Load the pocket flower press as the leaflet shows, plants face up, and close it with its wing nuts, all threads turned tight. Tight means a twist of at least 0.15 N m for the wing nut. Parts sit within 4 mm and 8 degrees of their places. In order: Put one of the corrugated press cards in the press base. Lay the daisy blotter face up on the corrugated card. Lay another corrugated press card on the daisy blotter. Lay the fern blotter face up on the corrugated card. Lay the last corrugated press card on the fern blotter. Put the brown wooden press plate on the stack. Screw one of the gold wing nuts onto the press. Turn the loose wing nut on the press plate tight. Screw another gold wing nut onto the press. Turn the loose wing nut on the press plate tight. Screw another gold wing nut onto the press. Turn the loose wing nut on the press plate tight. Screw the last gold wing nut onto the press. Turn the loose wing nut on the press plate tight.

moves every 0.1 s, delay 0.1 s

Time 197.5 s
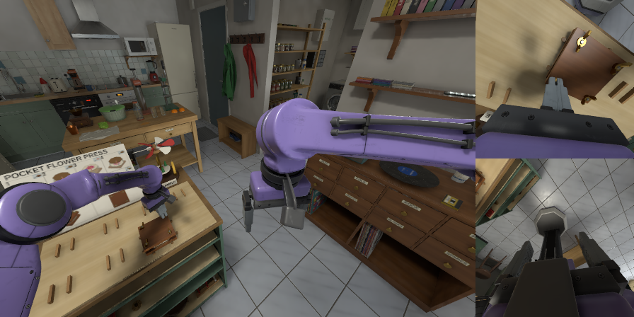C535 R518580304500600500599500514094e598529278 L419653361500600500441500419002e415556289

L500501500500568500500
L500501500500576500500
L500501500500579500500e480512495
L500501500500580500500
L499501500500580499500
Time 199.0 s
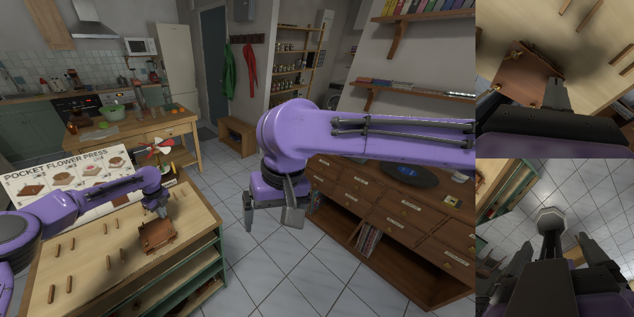C535 R518580304500600500599500514094e598529278 L418653362499600500553501585002e399569285

L501501501500581499500
L501501500499580499500
L501501500499578499500e496515499
L501501500499566500500
L501501500499550500500
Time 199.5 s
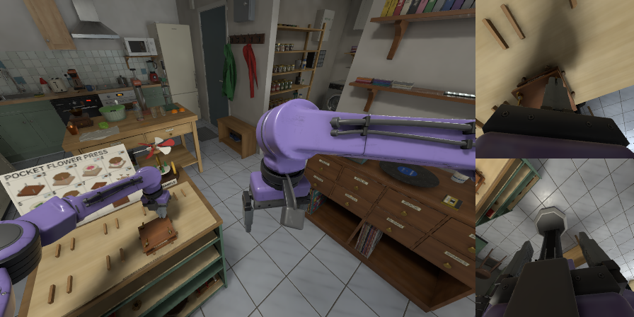C535 R518581304500600500599500514094e598529278 L418653362500600500598500479002e397576284

L501501500500530500500
L500501500500515500500
hold
hold
hold
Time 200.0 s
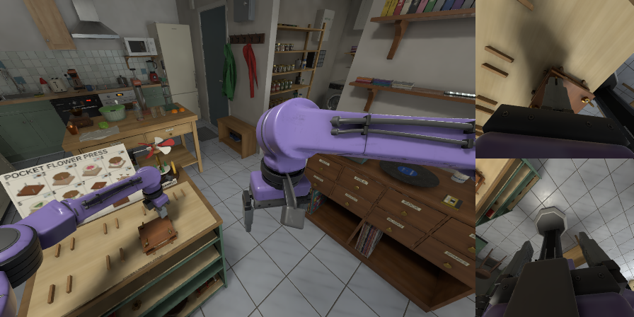C535 R518580304500600500599500514094e598529278 L419653362500600500584500447002e396577284

hold
L500498500499498500540
L500496499499494500500
L500496499500480500500
L500497499500465500500e500495500
L500499499500446500500
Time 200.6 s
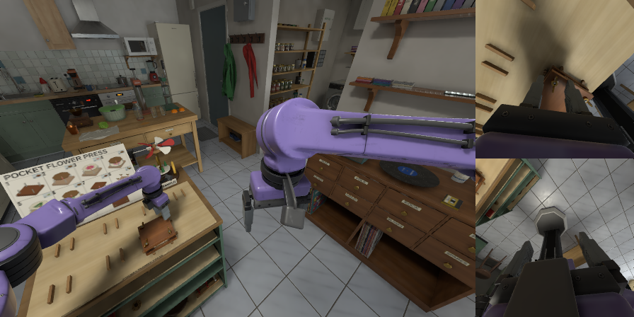C535 R518580304500600500599500514094e598529278 L418652361500600500590500456042e396575283

L500499500500433500500
L500500500500425501500e505489502
L500500500500421501500
L500500500500420500500
L500499500500420500500
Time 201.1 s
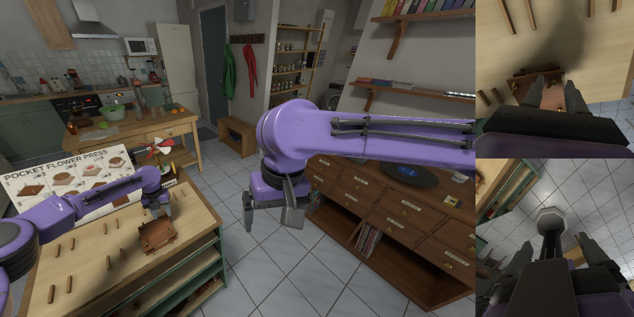C535 R518580304500600500599500514094e598529278 L418652361500600500588500548042e398571284

L500499500500420500500e508487503
L500499500500420500500
L500500500500420500500
L500500500500420500500e510486503
L499500500500420500500
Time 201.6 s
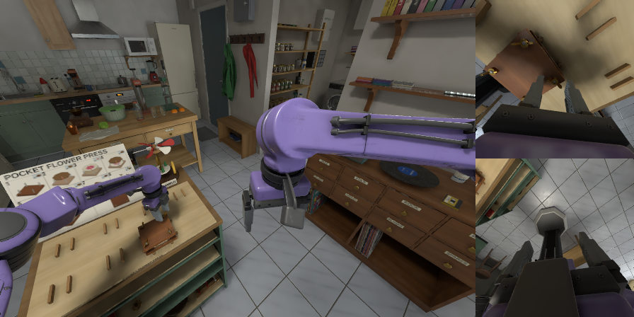C535 R518580304500600500599500514094e598529278 L418652362500600500495500600042e402565286

L500500500499420500500
L500499500499420500500e513488504
L500499500499420500500
L500499500500420501500
L500500500500420501500
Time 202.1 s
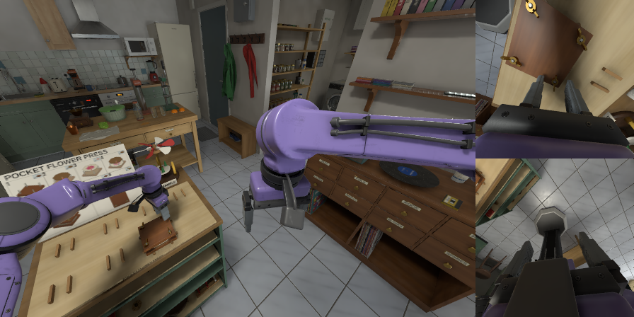C535 R518581304500600500599500514094e598529278 L418652361500600499408501539042e407560287

L500500500500420501500e516489503
L500500500500420500500
L500499500500420500500
L500500500500420500500
L500499500500420501500
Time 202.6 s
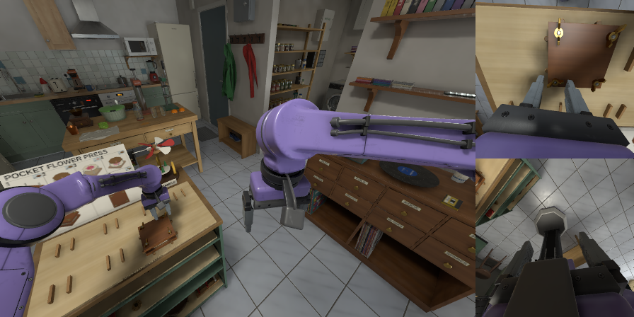C535 R518581304500600500599500514094e598529278 L419652361500600499425500434042e415556289

L500499500500420501500
L500499500500420501500e519494503
L500499500500425500460
L499500500500445500460
L499500500500469500460
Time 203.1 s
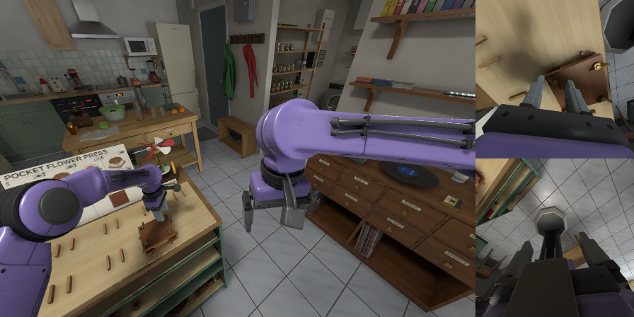C535 R518581304500600500599500514094e597529278 L418652362500600499516499401042e421553290

L499500500500488500494
L500500500501501500495
L500501500501525500500
L500501500500549500500
L500501500500568500500
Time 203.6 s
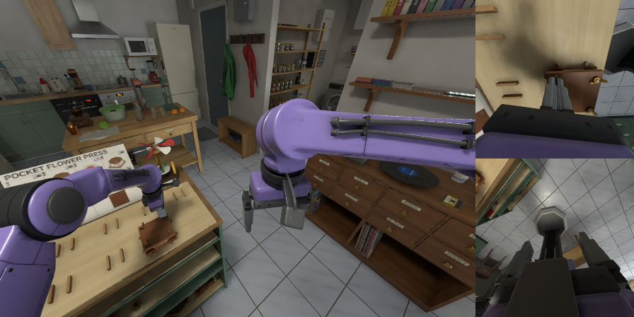C535 R518581304500600500599500514094e598529278 L418652362500600500536500407003e422553290

L500501500500577500500
L500501500500579500500e477508496
L500501500500580500500
L500501501500580500500
L500501501500580499500
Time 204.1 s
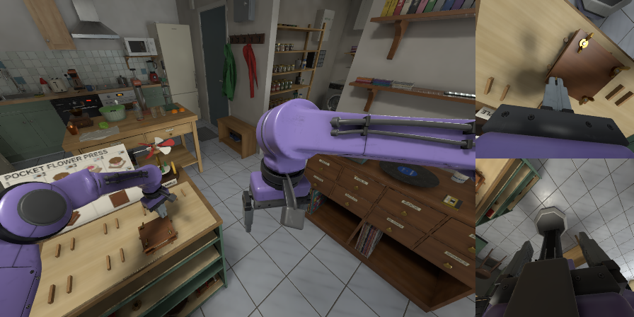C535 R518581304500600500599500514094e598529278 L418652361500600500431500428002e413556289

L500501501500580499500
L500501501500580499500e481514496
L500501501500580500500
L500501501500580500500
L500501501500580500500
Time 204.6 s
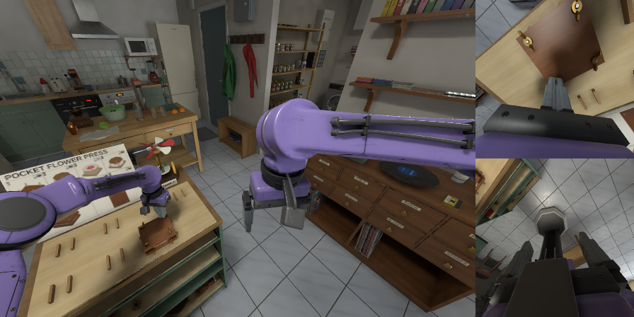C535 R518580304500600500599500514094e598529278 L418652362500600500405500531002e406560287

L501501501500580500500e485516497
L501501501500580500500
L501501501500580500500
L501501500500580499500
L501501500500580499500e490516498
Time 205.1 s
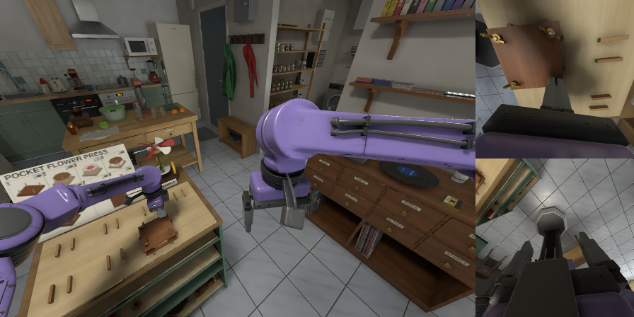C535 R518581304500600500599500514094e598529278 L418652362500600500486500599002e401566286

L501501500500580500500
L501501500500580500500
L501501500500581500500e491516496
L501501500500581499500
L501501500500580499500
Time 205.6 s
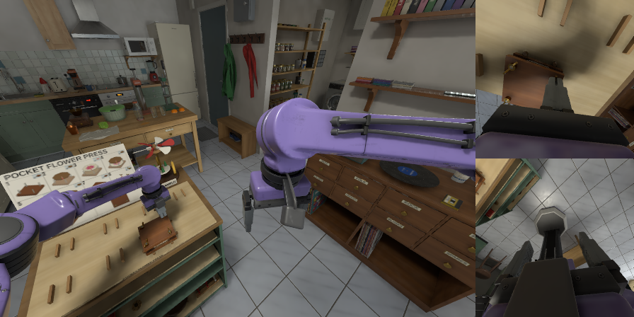C535 R518580304500600500599500514094e598529278 L418652362500600500583501555002e398572284

L501501500500579499500
L501501500499573500500e497513499
L500501500499564500500
L500501500500543500500
L500501500500524500500
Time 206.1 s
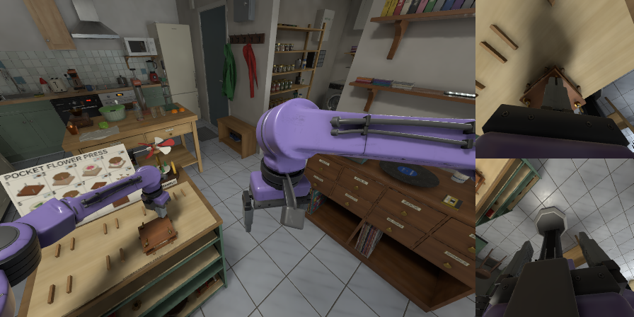C535 R518581304500600500599500514094e598529278 L418652362500600500591500458002e396576284

hold
hold
hold
hold
L500501500499498500540
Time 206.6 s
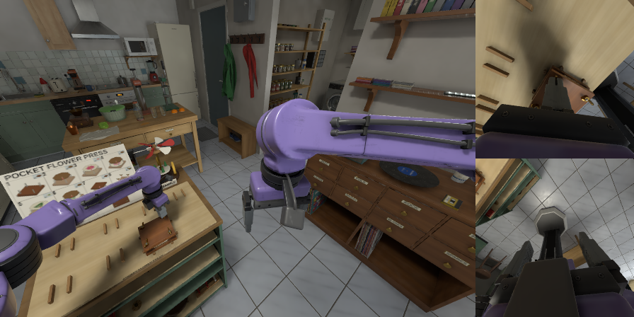C535 R518581304500600500599500514094e598529278 L418652362500600500584500446002e396577284

L500500500499493500500
L500500500500480500500
L500499500500464500500
L500499499500446500500e502492501
L500500499500433500500
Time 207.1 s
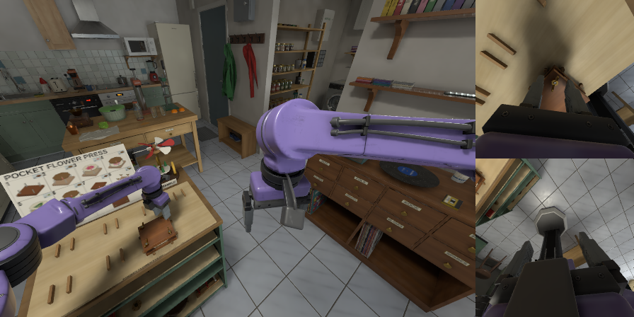C535 R518581304500600500599500514094e598529278 L418652361500600499597500476042e396575284

L500500500500425501500
L500500500500422501500e505488501
L500499500500420501500
L500500500500420500500
L500499500500420500500e507488503
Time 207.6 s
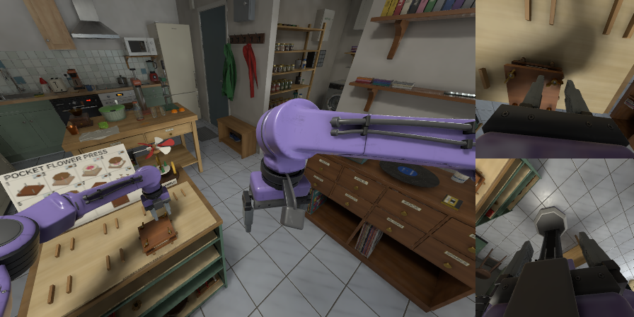C535 R518581304500600500599500514094e598529278 L418652361500600499575501566042e398571284

L500500500500420500500
L500500500500420500500
L500500500500420501500
L500500500500420501500e511487503
L500499500500420501500
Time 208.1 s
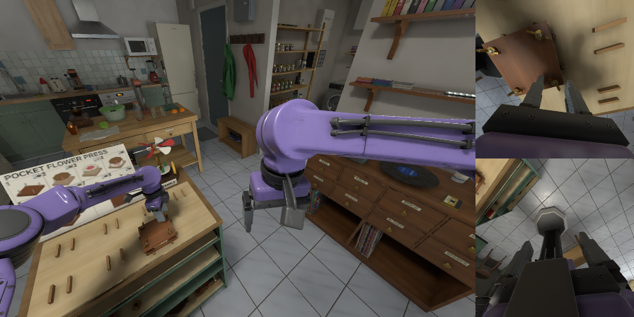C535 R518581304500600500599500514094e598529278 L419652362500600500473500596042e402566286

L500499500500420500500
L500499500500420500500
L500499500500420500500e514488504
L500500500500420500500
L500500500500420500500
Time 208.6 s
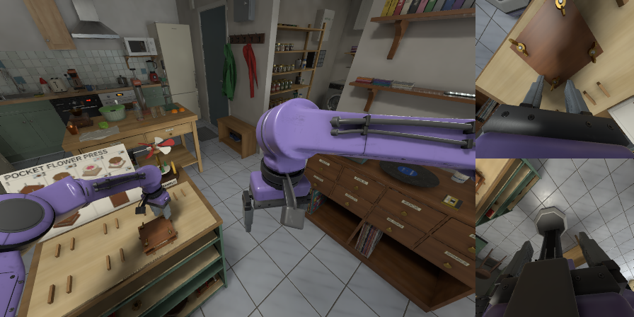C535 R518581304500600500599500514094e598529278 L418652362500600500400500506042e408559287

L500500500500420500500
L500499500500420500500e518490504
L500499500500420500500
L500500500500420500500
L500500500500420501500
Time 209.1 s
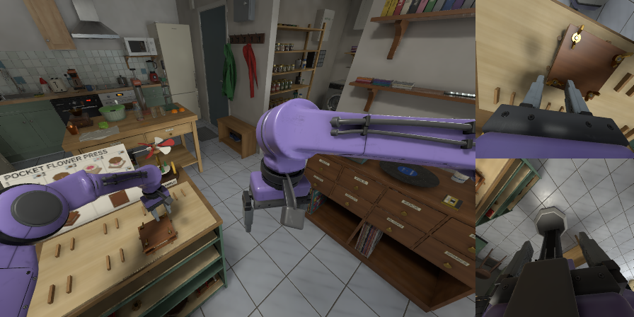C535 R518580304500600500599500514094e598529278 L418652362500600500451500413042e416555289

L500500500500420501500
L500499500500424501460e519495503
L500499500500445500460
L500500500500469500460
hold
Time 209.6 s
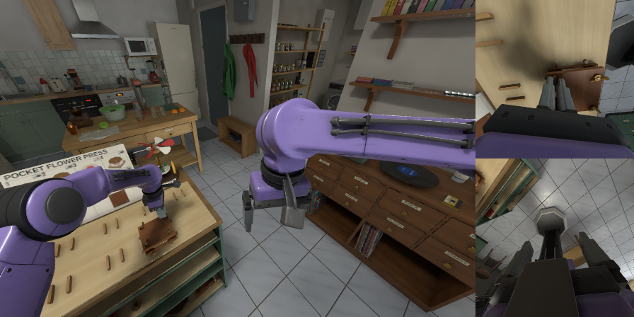C535 R518580304500600500599500514094e597529278 L418652362500600499539500408002e422553290

L499500500500501500500
L499501500500525500500
L499501500500550500500
L499501500500569499500
L499501500500576499500
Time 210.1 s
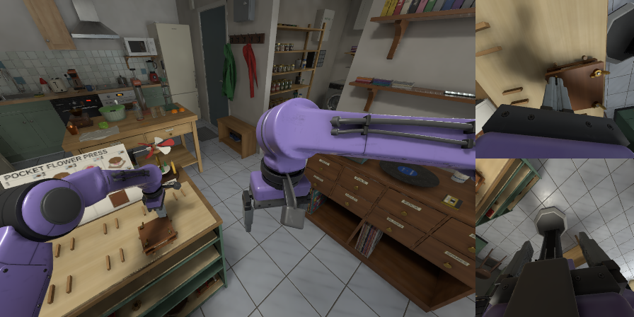C535 R518580304500600500599500514094e597529278 L418652362500600500501500400002e420554290

L499501500500579499500
L499501501500580499500e477510496
L500501501500580499500
L500501501500580499500
L500501501500580499500
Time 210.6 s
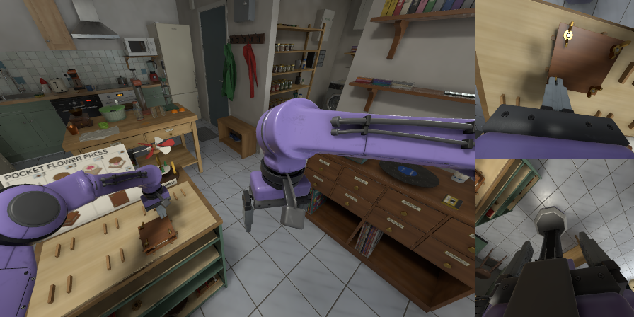C535 R518580304500600500599500514094e598529279 L418652362500600500411500455002e412557289

L500501501500580500500e480514496
L500501501500580500500
L500501501500580500500
L500501501499580500500
L501501501499580500500e487516497
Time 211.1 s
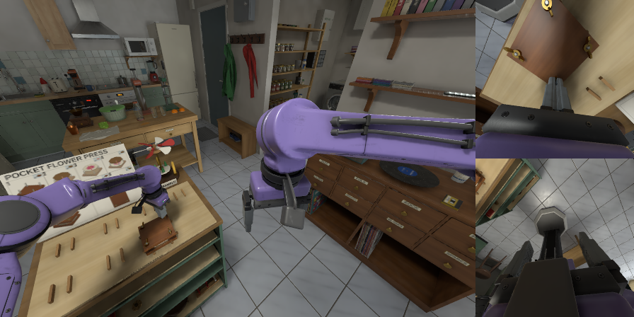C535 R518580304500600500599500514094e598529278 L418652362500600500421500561002e405562287

L501501501499580500500
L501501501500580500500
L501501500500580499500
L501501500500580499500e489516497
L501501500500580500500
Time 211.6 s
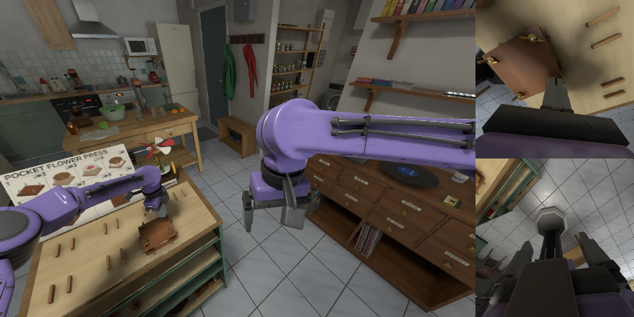C535 R518580304500600500599500514094e598529278 L418652362500600500509500600002e401566286

L501501500500580500500
L501501500500580500500
L501501500500580500500e493515497
L501501500500580499500
L501501499500579499500
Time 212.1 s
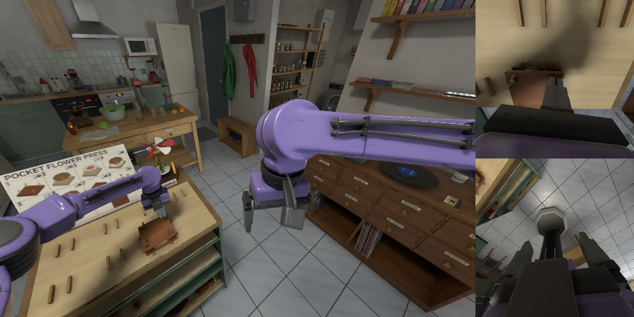C535 R518581304500600500599500514094e598529278 L418652362499600500597501525002e397573284

L501501499500574499500
L500501499500564499500e496511499
L500501499500544500500
hold
hold
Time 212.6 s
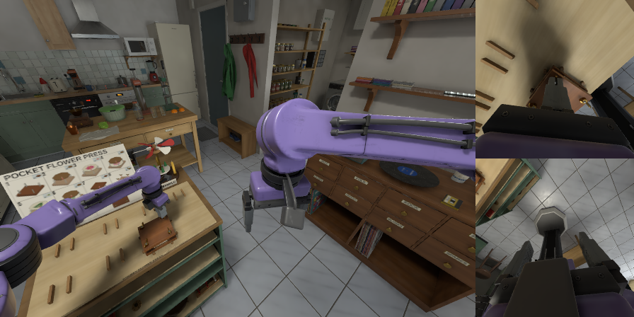C535 R518580304500600500599500514094e598529278 L418652362500600500585500448002e396577283

hold
hold
hold
L500501499500498500540
L500501499500494500500
L500500500500481500500
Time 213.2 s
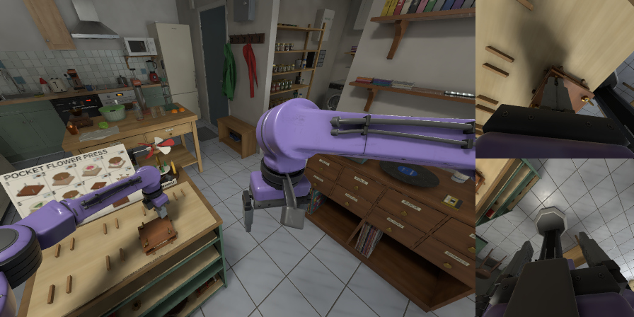C535 R518580304500600500599500514094e598529278 L418653361500600500585500447035e396577283

L500499501500465500500
L501499501500446500500e503495502
L501499500500433500500
L500499500500425500500
L499500500500421500500
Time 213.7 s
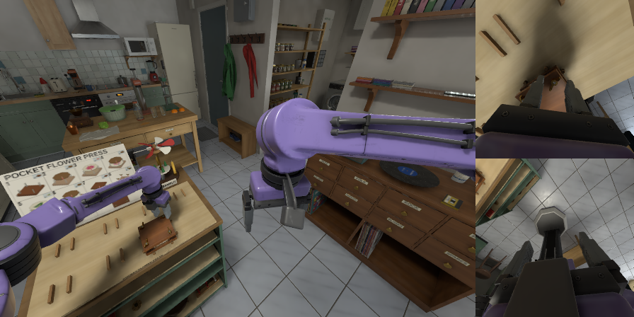C535 R518580304500600500599500514094e598529278 L418652362500600500600500495042e396575284

L500500500500420500500e507486503
L500500500500420500500
L500499500500420501500e508488504
L500500499499420501500
L500499500500420500500
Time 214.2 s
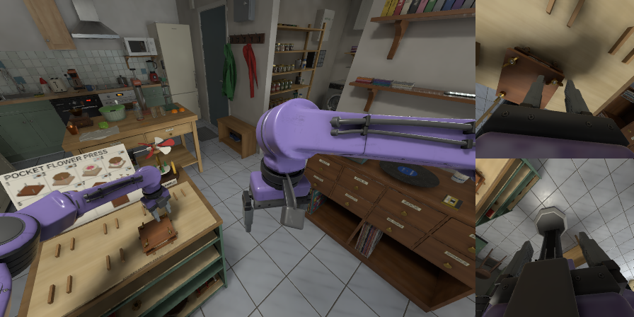C535 R518581304500600500599500514094e598529278 L418652362500600500539500592042e400568285

L500499500500420500500
L500499500500420500500e510487503
L500500500500420500500
L500500500500420500500
L500500500500420501500e513488503
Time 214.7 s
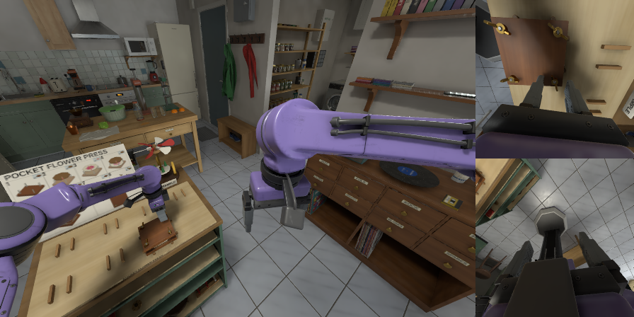C535 R518581304500600500599500514094e598529278 L418652362500600500434500575042e404563287

L500500500500420501500
L500500500500420500500
L500499500500420500500
L500499500500420500500
L500499500500420500500e518490504
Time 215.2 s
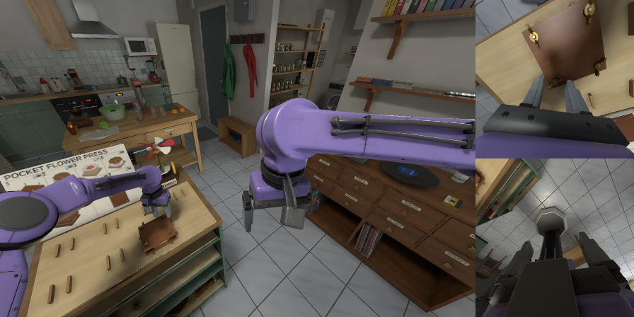C535 R518580304500600500599500514094e598529278 L418653361500600500404500473042e411557288

L500500500500420500500
L500500500500420500500
L500500500500420500500
L500499500500420500500
L500499500500424501460e518494503
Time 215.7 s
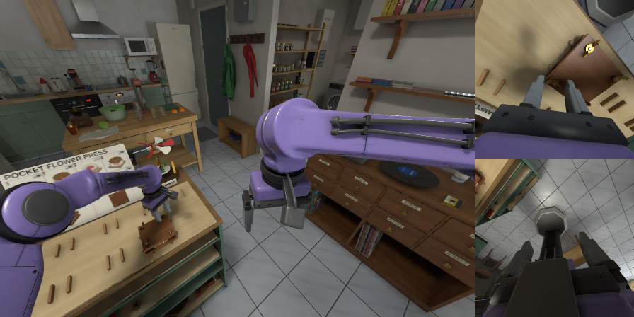C535 R518580304500600500599500514094e598529278 L419652362500600499483500401042e419554290

L500499500500445501460
L500500500500469500463
hold
L499500500500501500500
L499501500500525500500
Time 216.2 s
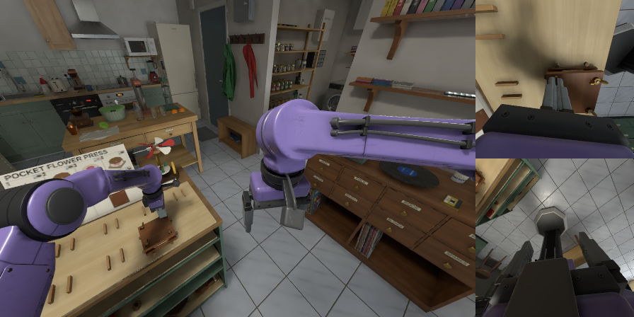C535 R518581304500600500599500514094e598529278 L419652362500600500542500409002e422553290

L499501500500549500500
L499501500500568500500
L499501500500577500500
L499501500500579500500
L499501500500580499500e478510496
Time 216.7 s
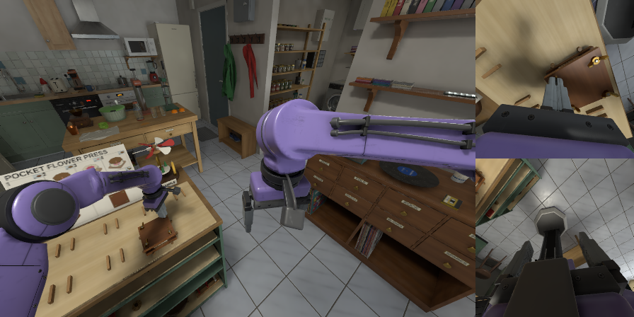C535 R518581304500600500599500514094e598529279 L418653362500600500469500405002e416555290

L499501501500580499500
L500501501500580499500
L500501501500580500500e480513496
L500501501500580500500
L500501501500580500500
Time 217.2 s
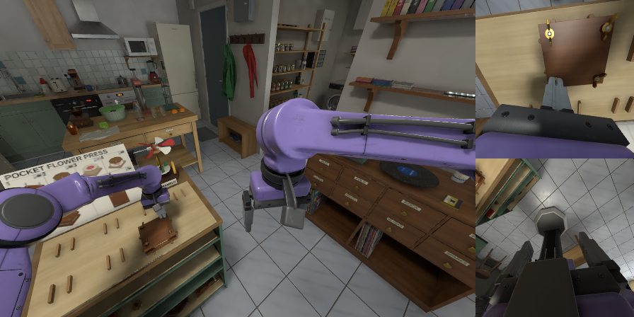C535 R518580304500600500599500514094e598529279 L418652362500600500401500487002e408559288

L500501501499580499500
L501501501499580499500e485517497
L501501501500580500500
L501501501500580500500
L501501501500580499500
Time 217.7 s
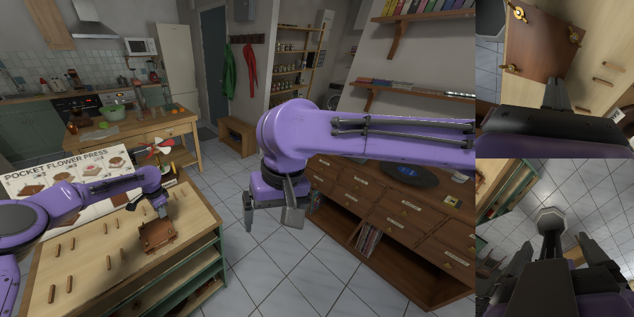C535 R518580304500600500599500514094e598529278 L418652361500600499436500577002e404564286

L501501500500580499500e488516496
L502501500500580499500
L502501500500581500500
L502501500500581499500
L502501500500581499500e493514497
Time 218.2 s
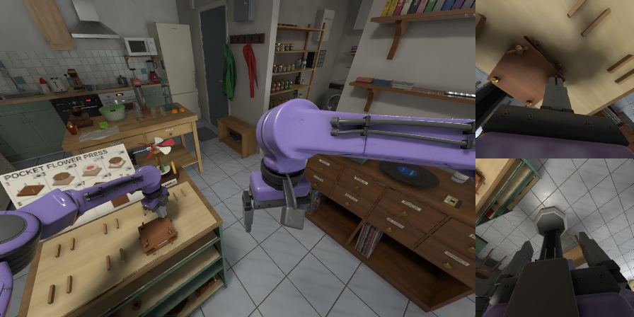C535 R518581304500600500599500514094e598529278 L418652362500600500551501586002e399570285

L502501499500580499500
L501501499500580499500e493515498
L501501499499579499500
L501501499499573499500e496514498
L501501499499564500500
